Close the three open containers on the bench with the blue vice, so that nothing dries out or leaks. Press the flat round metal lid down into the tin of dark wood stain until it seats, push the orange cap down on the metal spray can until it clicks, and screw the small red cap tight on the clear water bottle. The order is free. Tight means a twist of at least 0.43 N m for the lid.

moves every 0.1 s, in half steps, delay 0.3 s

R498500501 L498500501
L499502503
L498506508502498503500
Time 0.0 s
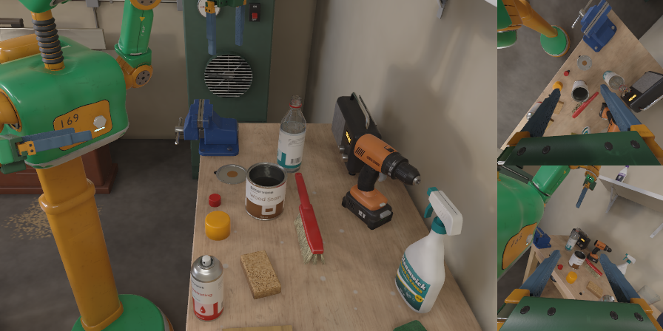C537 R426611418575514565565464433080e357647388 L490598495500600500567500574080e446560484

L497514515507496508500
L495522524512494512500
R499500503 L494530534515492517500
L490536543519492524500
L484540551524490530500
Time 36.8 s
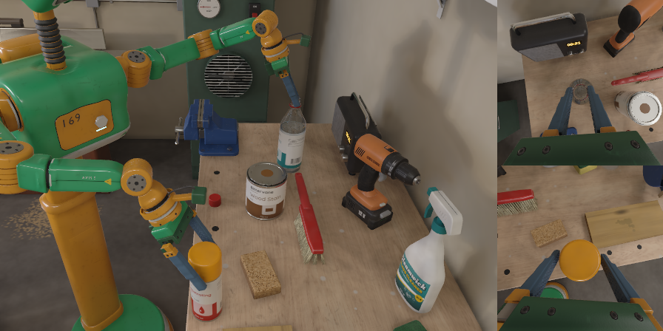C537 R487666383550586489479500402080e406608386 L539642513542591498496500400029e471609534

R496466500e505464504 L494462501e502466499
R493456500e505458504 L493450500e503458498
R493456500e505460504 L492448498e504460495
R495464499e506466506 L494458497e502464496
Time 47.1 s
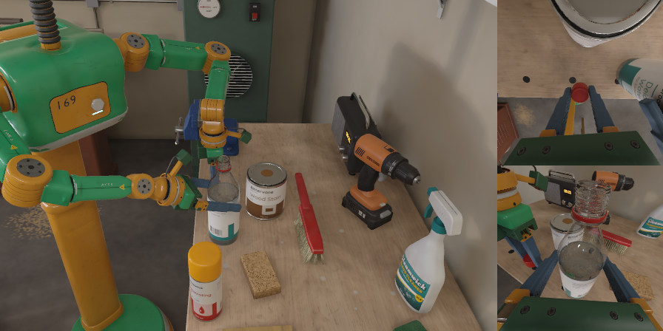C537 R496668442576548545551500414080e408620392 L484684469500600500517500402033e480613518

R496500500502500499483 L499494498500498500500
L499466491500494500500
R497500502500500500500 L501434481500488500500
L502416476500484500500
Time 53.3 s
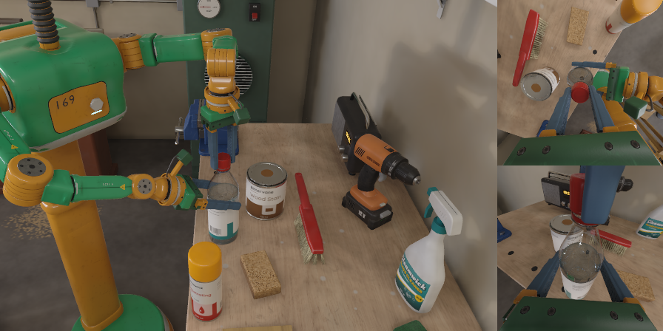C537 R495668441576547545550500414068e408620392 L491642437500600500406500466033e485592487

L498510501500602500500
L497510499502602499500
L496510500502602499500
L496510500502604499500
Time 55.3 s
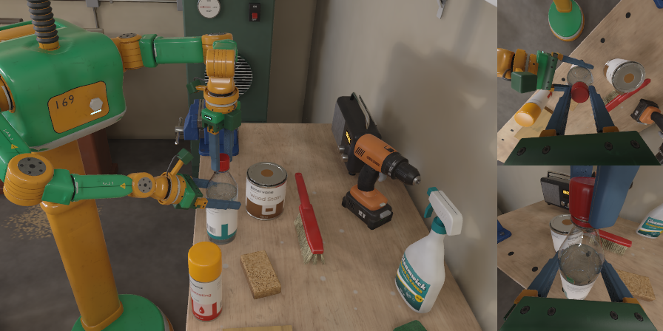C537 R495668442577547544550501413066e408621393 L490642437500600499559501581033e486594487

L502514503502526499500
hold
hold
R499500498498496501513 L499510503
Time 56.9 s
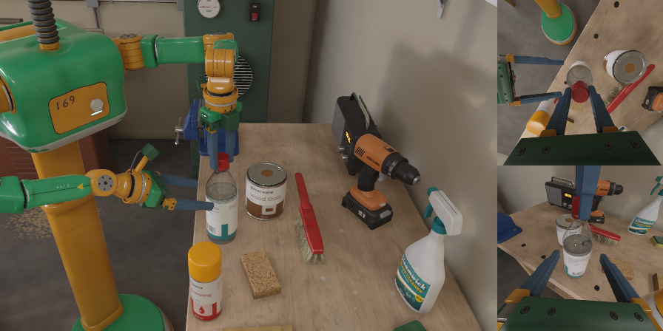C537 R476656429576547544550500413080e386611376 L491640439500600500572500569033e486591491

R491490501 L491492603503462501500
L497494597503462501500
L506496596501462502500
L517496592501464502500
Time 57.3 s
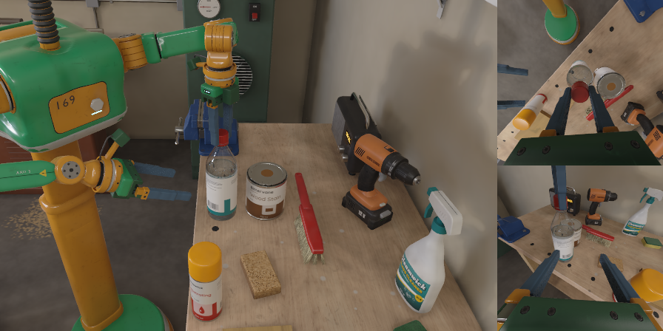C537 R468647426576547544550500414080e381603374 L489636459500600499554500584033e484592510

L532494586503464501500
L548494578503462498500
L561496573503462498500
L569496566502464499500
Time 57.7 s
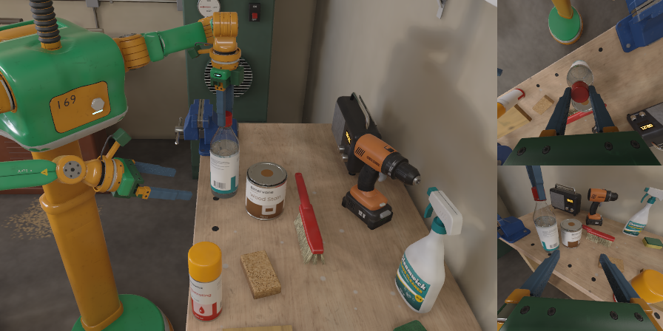C537 R469647426576547545551500414080e381603374 L494636481499600499526501597033e477596526

L573496561501464497500
L576494558502464496500
L577492559504464495500
L577494559502464496500
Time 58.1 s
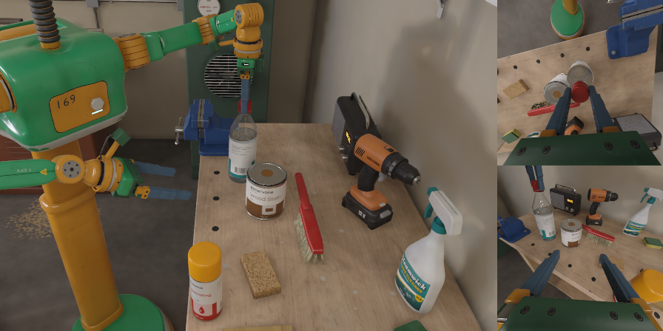C537 R469647426576547545550500414080e381603374 L509636496498600499498501600033e475597529

L573496557502464496500
L554508545502472496500
L533522529502482496500
L513524513
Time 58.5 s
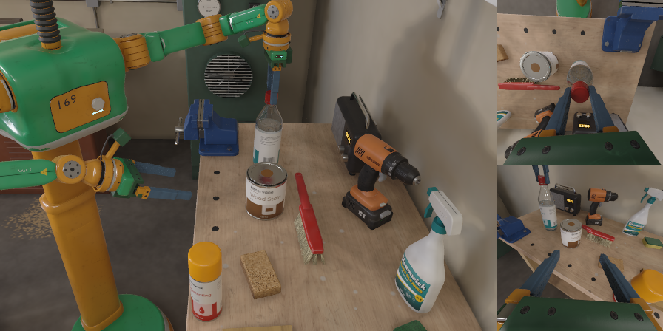C537 R469647426576547544550500414080e380603374 L524636507498600499474501597033e480594520

L498518504502498499500
L490506499
hold
hold
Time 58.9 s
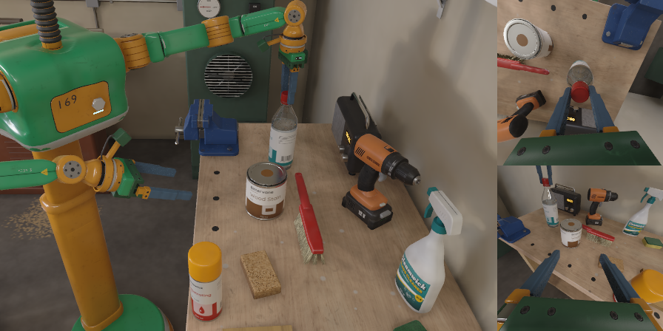C537 R469647426576547544550500414080e380603374 L532642513499600500463500593033e482595517

L495496499
hold
L493496500
hold
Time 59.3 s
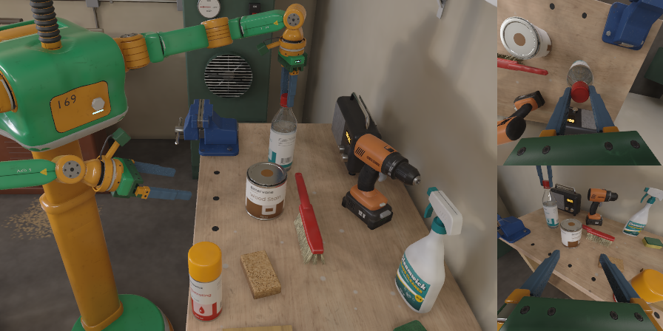C537 R469647426576547544550500414080e380603374 L532642513499600500463500593033e482595517

hold
hold
hold
R495498499 L492494498
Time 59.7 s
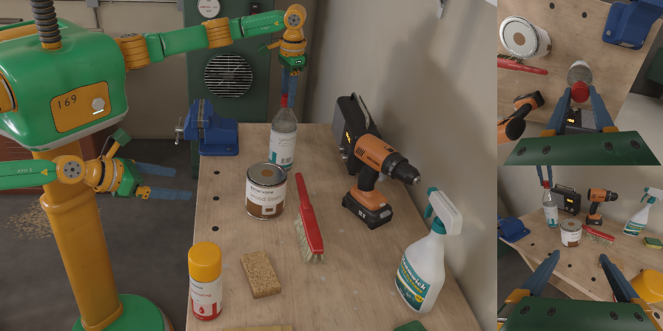C537 R469647426576547544550500414080e380603374 L532642513499600500463500593033e482595517

L491494496
R493500500
hold
hold
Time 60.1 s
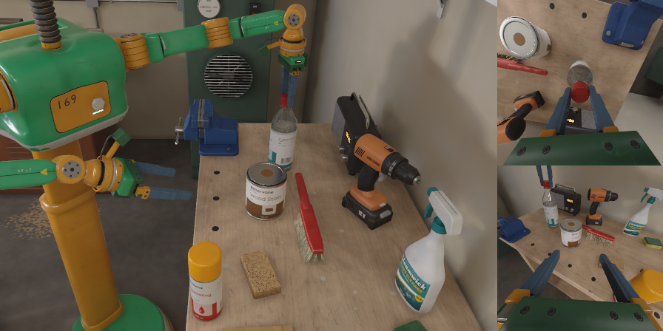C537 R469647426576547544550500414080e380603374 L532642513499600500463500593033e482595518

hold
L492500498499500498527
hold
hold
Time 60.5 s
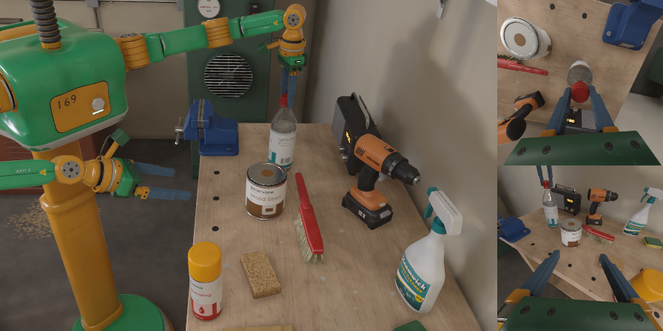C537 R468647426576547544550500414080e380603374 L531642513499600500463500593033e482595518

L495494499
L490470499
L480446498
L466452494
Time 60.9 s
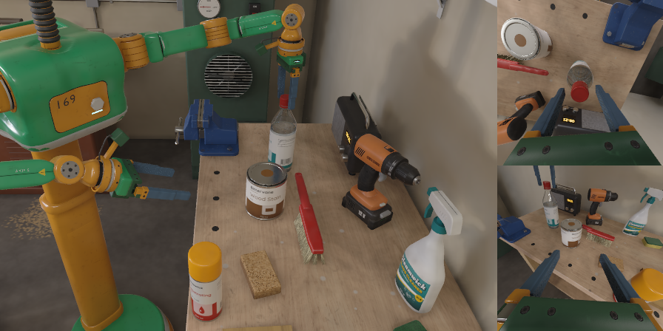C537 R468647425576547545550500414080e380603374 L531642512500600500463500593060e481595518

L455464494e481490530
L452472493e476482535
L449476493e475480533
L449480493e475482529
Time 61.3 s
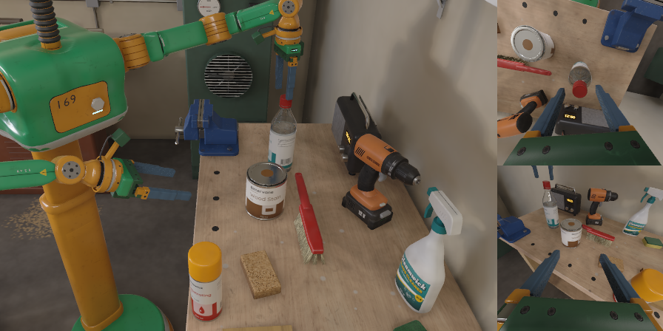C537 R468647425576547545550500414080e380603374 L525632511501600500463500593060e479592522

L451484492e476486526
L464488493e481484516
L479496496e494488506
Le500498500
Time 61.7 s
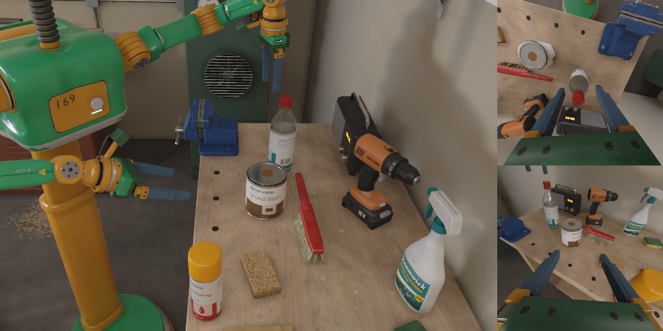C537 R468647426576547545550500414080e380603374 L517627510501600500463501593060e473589529

hold
hold
hold
hold
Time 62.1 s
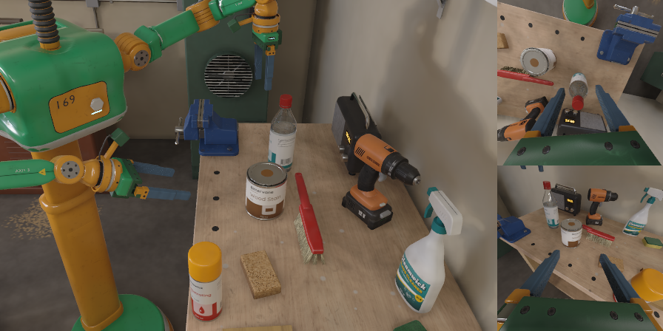C537 R468647426576547545550500414080e380603374 L514626509500600500463500593060e472589530

L496498500
L497498502
hold
hold
hold
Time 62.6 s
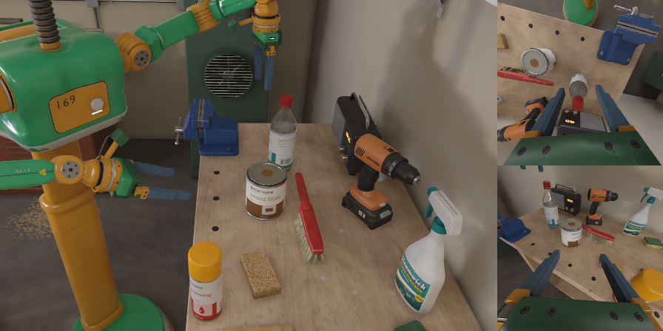C537 R468647426576547544550500414080e380603374 L514626509500600500463500593060e472588530

hold
hold
hold
hold
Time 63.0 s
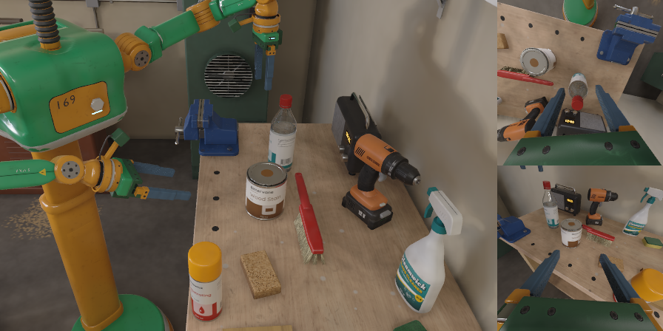C537 R468647426576547544550500414080e380603374 L514626510500600500463500593060e472588530

hold
hold
hold
hold
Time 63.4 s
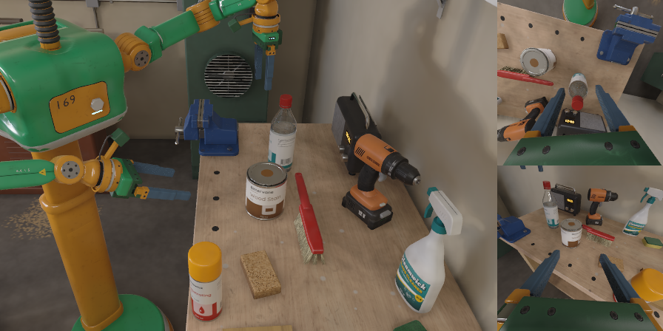C537 R468647426576547544550500414080e380603374 L514626510500600500463500593060e472588530

done
